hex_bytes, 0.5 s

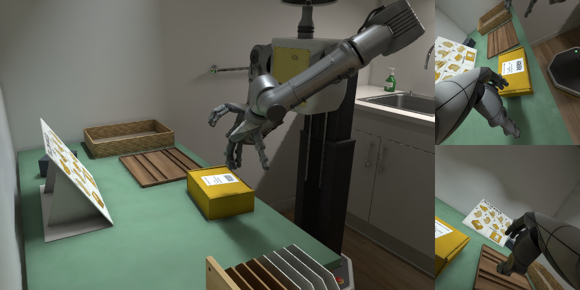R 13 404 1365, -60 77 -23, -71 -64 -28, 69, tips 12 8 134, 25 93 136, 7 93 135, -11 94 131. L 98 403 993, 18 97 -16, 71 -24 -66, 98, tips 9 6 134, 25 -108 136, 7 -109 136, -11 -109 132. Base. Camera 1396, 0 33 95, 100 0 0

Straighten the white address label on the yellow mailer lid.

done
